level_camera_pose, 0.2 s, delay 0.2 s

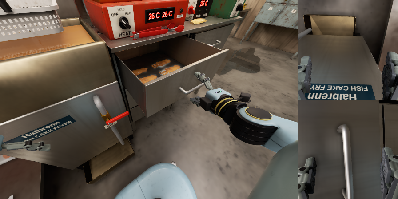R 198 286 321, -17 31 93, 16 94 -29, 96. L -380 349 57, 0 100 -1, -83 -1 -55, 104. Camera 368, 0 75 66, 100 0 0
R550571330483531593516594471096 L405587264500600499417499445104

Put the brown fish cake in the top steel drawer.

R554567326498532595533590471096
